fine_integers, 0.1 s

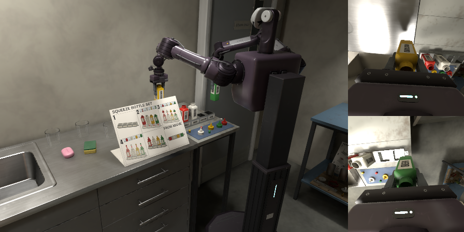R 543 -30 236, 0 0 -100, 26 -97 0, 46. L 543 395 242, 0 0 -100, 24 -97 0, 46. Base. Camera -947 912 751, 85 -36 -39, -38 -92 1
54300,-3028,23591,31123,4053,-74,4611,54317,39497,24169,-31180,-3812,21,4610,0,0,0

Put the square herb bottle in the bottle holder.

54278,-31,20417,31120,4132,52,3810,54324,39611,24133,-31189,-3818,28,3809,6,-1,1
